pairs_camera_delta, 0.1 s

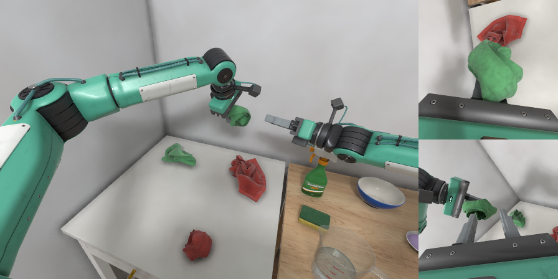R 191 -59 594, -76 -34 55, 57 6 82, 44. L 73 -73 661, 24 51 82, -54 78 -33, 10. Base. Head 12 32. Camera 1403, 0 -85 -53

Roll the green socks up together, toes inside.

R: position x=+18 y=+7 z=+5 rotation rx=-3.0 ry=+8.0 rz=-1.4 | L: position x=-13 y=+28 z=-11 rotation rx=+0.0 ry=+1.0 rz=-1.7 grip=-2 | base forward=+0 left=+0 turn_left=+0.0
